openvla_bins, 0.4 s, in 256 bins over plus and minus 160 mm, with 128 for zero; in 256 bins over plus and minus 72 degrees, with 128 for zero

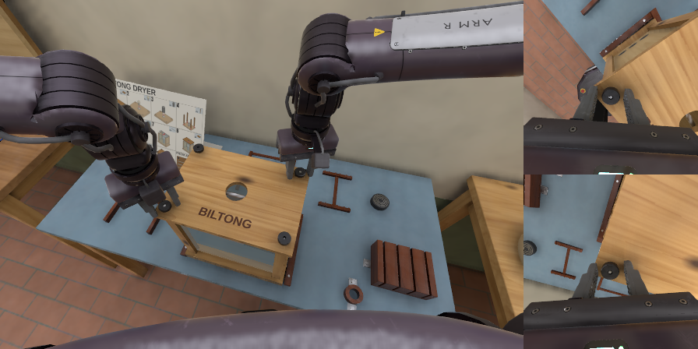R 88 -6 544, 0 59 81, -99 13 -9, 38. L -203 64 493, -1 59 81, 84 -43 32, 38. Base. Head -4 54. Camera 740, 0 -58 -81

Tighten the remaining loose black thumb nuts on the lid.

126 118 99 128 123 121 87 131 104 110 128 122 120 89 128 128 128 128 128
